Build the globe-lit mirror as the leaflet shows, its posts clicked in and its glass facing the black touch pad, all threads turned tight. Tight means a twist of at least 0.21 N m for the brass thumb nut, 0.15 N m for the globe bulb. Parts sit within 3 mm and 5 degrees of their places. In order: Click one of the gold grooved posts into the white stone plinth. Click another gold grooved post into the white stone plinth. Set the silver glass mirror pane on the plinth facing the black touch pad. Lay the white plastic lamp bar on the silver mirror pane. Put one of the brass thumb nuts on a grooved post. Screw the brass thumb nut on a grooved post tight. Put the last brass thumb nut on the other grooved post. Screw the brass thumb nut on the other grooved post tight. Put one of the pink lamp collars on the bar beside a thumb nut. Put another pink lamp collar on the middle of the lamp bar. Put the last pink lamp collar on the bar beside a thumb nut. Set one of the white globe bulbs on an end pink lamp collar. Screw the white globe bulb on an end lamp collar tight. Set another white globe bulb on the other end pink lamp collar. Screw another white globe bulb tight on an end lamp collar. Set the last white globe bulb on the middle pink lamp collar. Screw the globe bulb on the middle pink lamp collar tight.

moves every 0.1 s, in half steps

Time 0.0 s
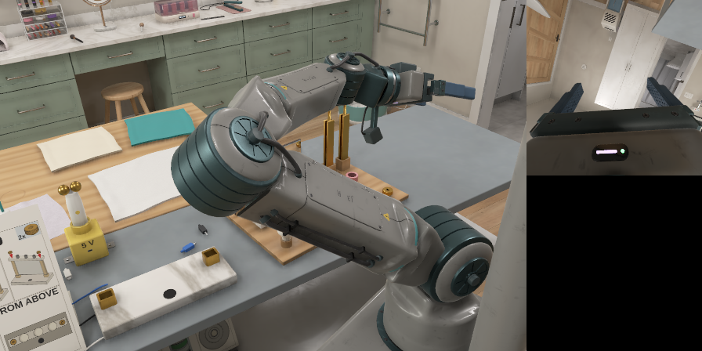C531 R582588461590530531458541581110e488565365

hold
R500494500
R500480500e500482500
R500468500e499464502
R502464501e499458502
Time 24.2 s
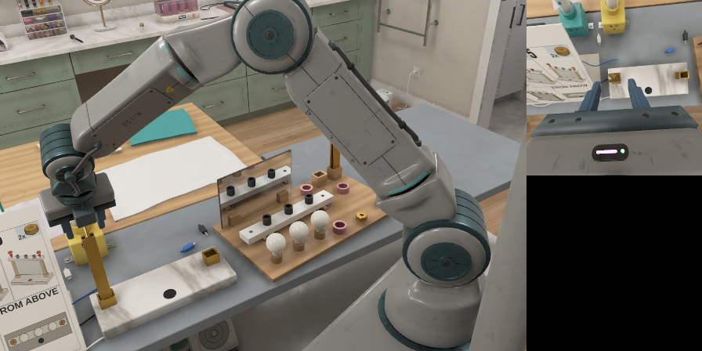C531 R411630428476589539587501550046e503538403

R504456497e516486490
R500476500
hold
hold
hold
R499500502
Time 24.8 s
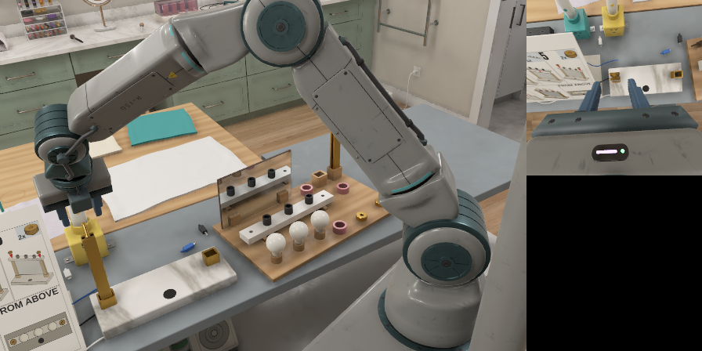C531 R411624428477589539587501550046e505536401

R496498507501500503500
R493494519503500508500
R491488531505500513500e512494512
R489482541505498518500e517492520
R486476551505496521500e522490522
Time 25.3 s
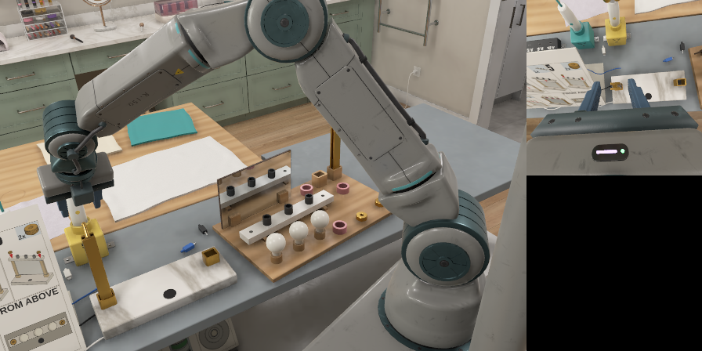C531 R409621434469585541586507550046e507535404

R483470556507492526500e526488524
R483466561507490530500e530486526
R486460564506488532500e536484527
R491458564506484532500e540484528
R498456568505482531500e542484532
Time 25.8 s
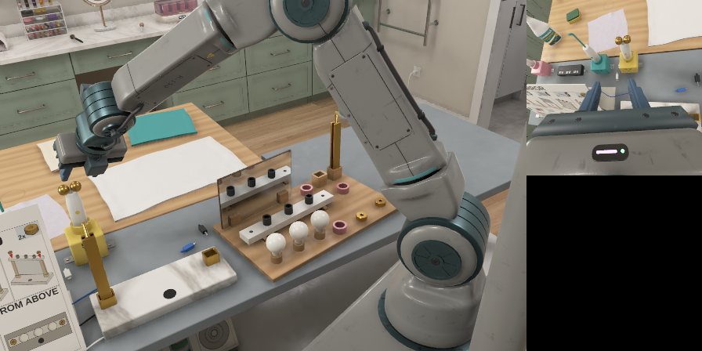C531 R405612450443571543576525559046e516531411

R508456573504480529500e544486533
R522460582506480523500e545490536
R535468596506484519500e544494537
R553476615507488512500e539496544
R568484634509490504500e540502546
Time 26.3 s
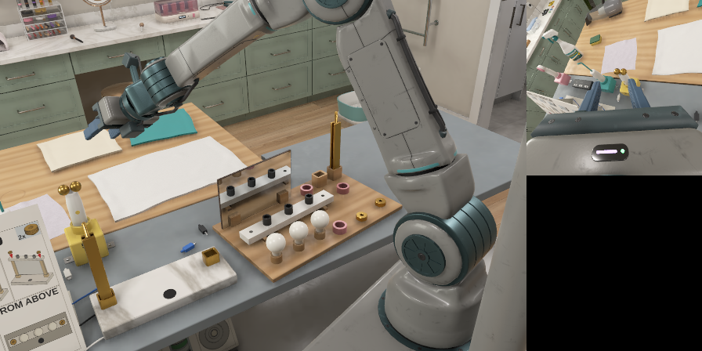C531 R413602475425556536560535572046e528529421

R585490649511494501500e540506551
R604498656511500496500e543508553
R622506654509502491500e549510551
R639512647507502486500e552510548
R655520634504504482500e555510543
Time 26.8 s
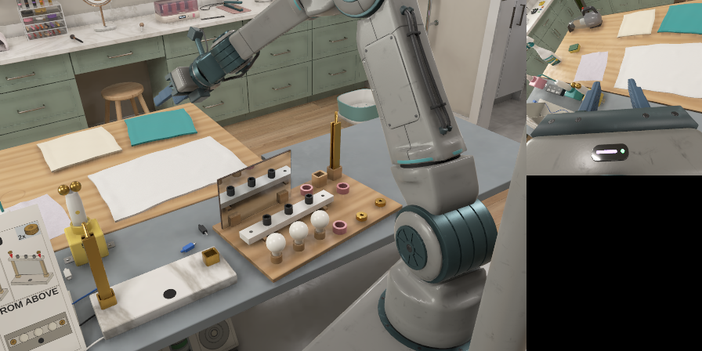C531 R443603515428557540561525576046e540531434

R668526621503506481500e557510539
R675530606500508478500e559510534
R680532591498508477500e559510529
R680534573494510475500e556510523
R678532559494510477500e554508518
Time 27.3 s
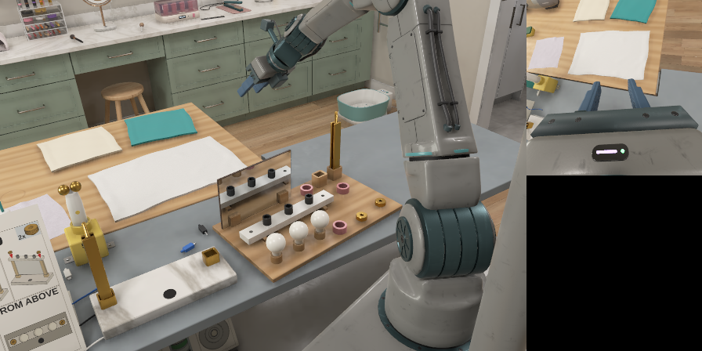C531 R490611541443570543569512571046e556534442

R672530545494510477500e551508514
R660528532491512478500e547508510
R645526522490512479500e541506507
R629520514493510483500e536504504
R609516509494508486500e530504502
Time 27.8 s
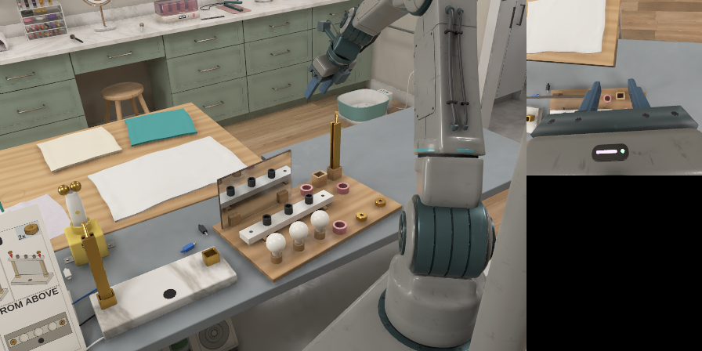C531 R532618549462582542577504563046e569536445

R585514504495508488500e524504501
R560510501495506491500e515502501
R536506500496504494500e509502500
R515502501
hold
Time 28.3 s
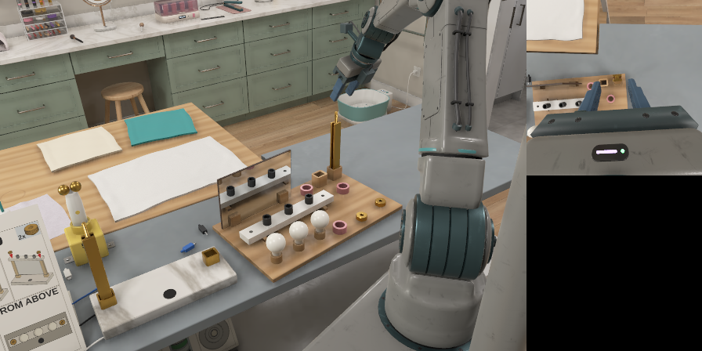C531 R546620550469586541580500560046e573537445

hold
hold
hold
R501526498
R501554498501500498500
R500560500
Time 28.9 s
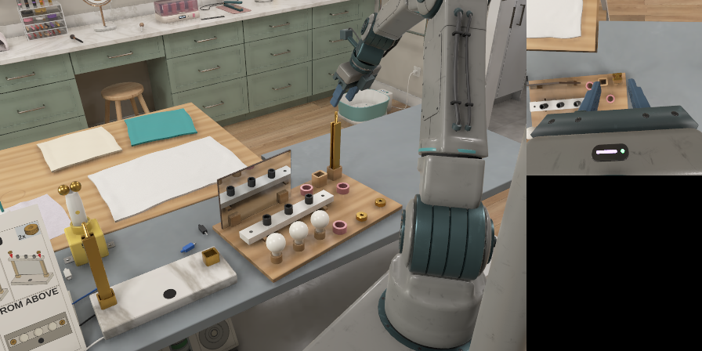C531 R546626550470586541580500559046e573538447

R500550500
R500528500502500501500
hold
hold
hold
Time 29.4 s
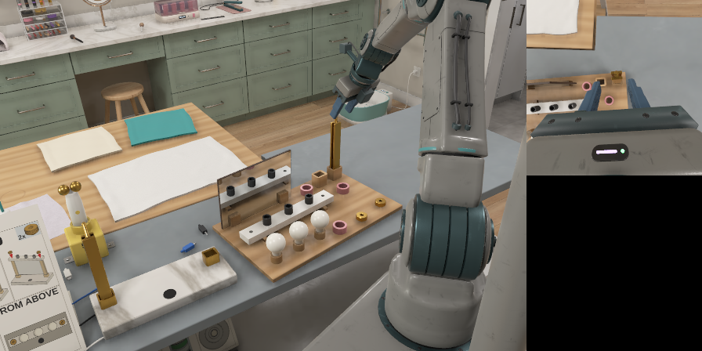C531 R546632550470586541580500559046e574540449

R496520507
R495542515
R491556522
R490556524
R487552522
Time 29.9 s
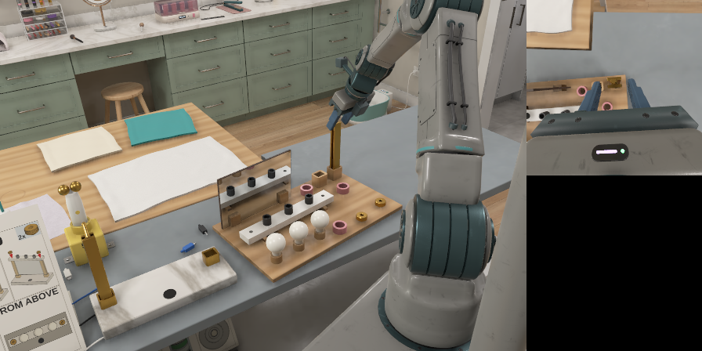C531 R544644555470586541580500559046e574546456

R488546521
R487540518
R488532514
R493518510
hold
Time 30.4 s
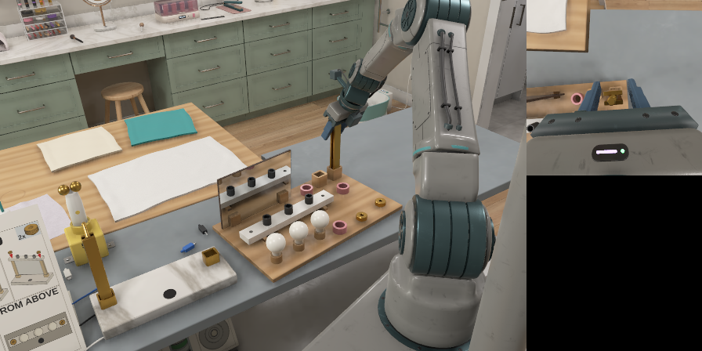C531 R542652559470586541580500559046e573553462

hold
R499500497
R498500499500500500460
R500500500500500500460
R500500500500500500460
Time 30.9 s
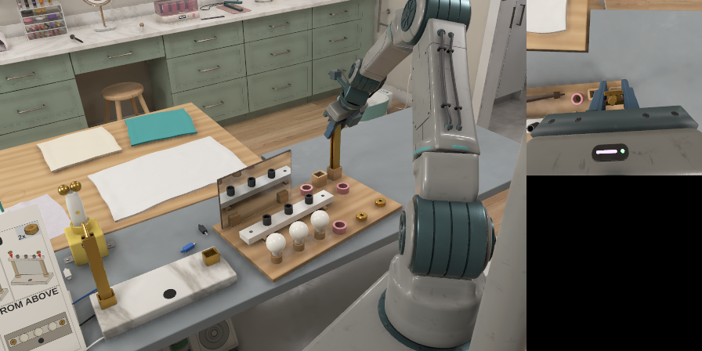C531 R542652559470586541580500559023e573553462

hold
R500496500
R500472500
R500444500
R501424498
R499418497
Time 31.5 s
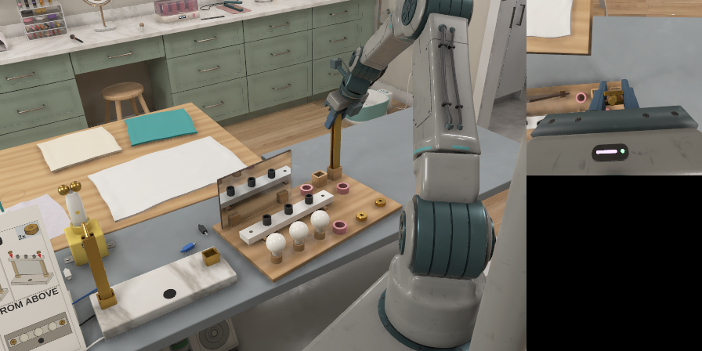C531 R542643558470586541580500559024e572549459

R489420486
R475432465
R453460432500502500500
R436488408500504500500
R426502397500504500500
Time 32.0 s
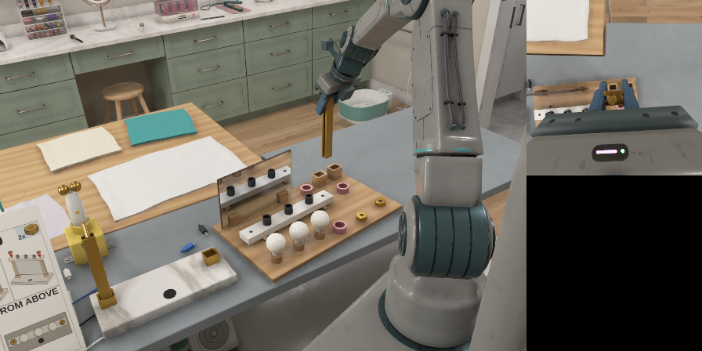C531 R532629545470586542581500558024e566536446

R425502394498504499500
R428502393498504499500
R427504395500504500500
R427504395500504500500
R429504396498504499500
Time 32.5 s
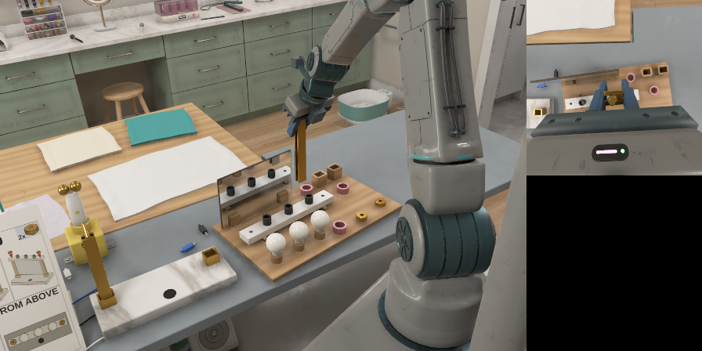C531 R512631517472586543584499555024e555526428

R430502398498504499500
R429502400500504500500
R429504400500504500500
R428504398e468488442
R426502397500502500500e476492448
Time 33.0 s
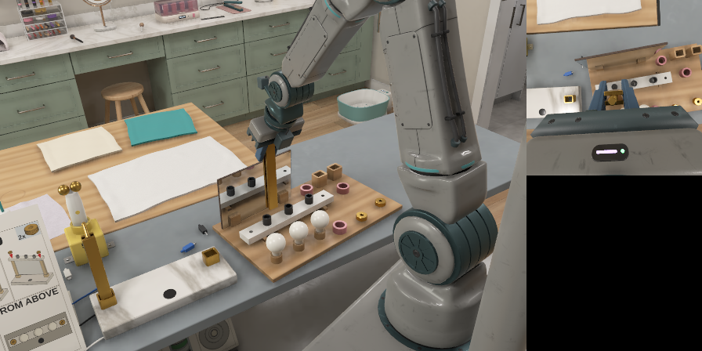C531 R492632490474586544585500552024e544521411

R426504397500504500500e480494454
R429504400500504500500e480498459
R434502407500504500500e480500463
R449502428
R465502449500502500500
